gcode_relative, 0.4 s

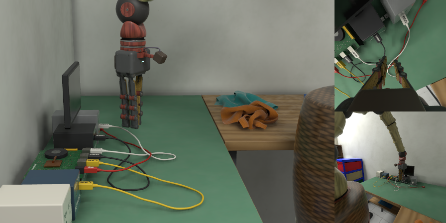R 533 292 97, -1 1 -100, 25 -97 -1, 22. Base. Camera -336 1111 432, 65 -71 -26, -74 -68 0

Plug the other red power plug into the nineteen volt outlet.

G91 G1 X83.6 Y-76.5 Z-0.2 A0.1 B0.1 C-18.3 S21.6
